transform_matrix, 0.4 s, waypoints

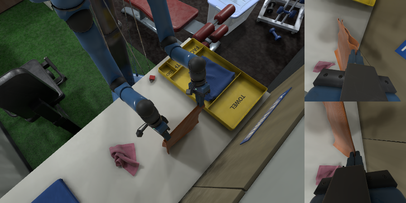R 656 -262 303, 53 6 -85, 85 -2 53, 6. L 658 -13 303, 46 -20 -86, 88 4 46, 4. Base. Camera 783 -437 1206, -31 26 -91, 70 71 -4
right matrix: -0.014 0.849 0.528 0.656 0.998 -0.022 0.062 -0.262 0.064 0.527 -0.847 0.303; gripper: 0.006
left matrix: 0.058 0.885 0.463 0.658 0.979 0.041 -0.201 -0.013 -0.196 0.465 -0.863 0.303; gripper: 0.004
base: 0.000 0.000 0.000

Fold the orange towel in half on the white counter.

right matrix: -0.018 0.849 0.529 0.656 0.998 -0.016 0.061 -0.261 0.060 0.529 -0.847 0.304; gripper: 0.007
left matrix: 0.059 0.883 0.466 0.658 0.979 0.041 -0.201 -0.013 -0.196 0.468 -0.862 0.304; gripper: 0.002
